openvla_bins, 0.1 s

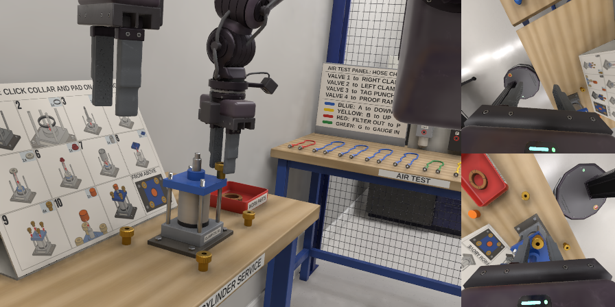R -15 19 908, -8 97 22, 58 22 -78, 33. L -121 -57 520, -8 97 21, -54 -22 81, 62. Base. Camera 358, 8 -97 -21

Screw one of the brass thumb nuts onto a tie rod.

128 128 128 131 88 119 78 128 128 128 128 128 128 143 128 128 128
